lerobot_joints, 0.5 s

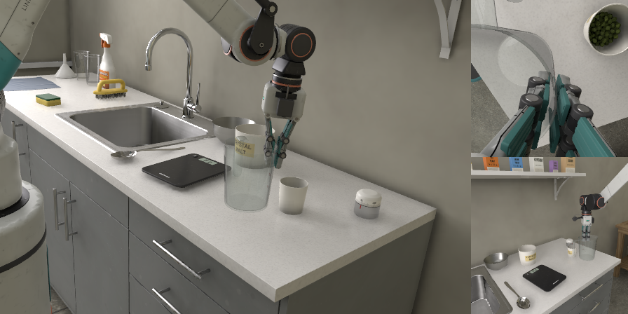R joints 20 30 127 1 93 -71, 596 -204 168, -5 4 -100, 77 -64 -6, 8. Torso joints 196. Camera -136 -877 514, 64 69 -34, 75 -65 7
{"j1.pos": 20.3, "j2.pos": 29.9, "j3.pos": 127.3, "j4.pos": 1.1, "j5.pos": 93.3, "j6.pos": -70.6, "grip.pos": 7, "t1.pos": 196.0}

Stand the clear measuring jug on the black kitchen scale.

{"j1.pos": 9.4, "j2.pos": 26.7, "j3.pos": 125.6, "j4.pos": 2.0, "j5.pos": 93.2, "j6.pos": -59.7, "grip.pos": 0, "t1.pos": 196.1}
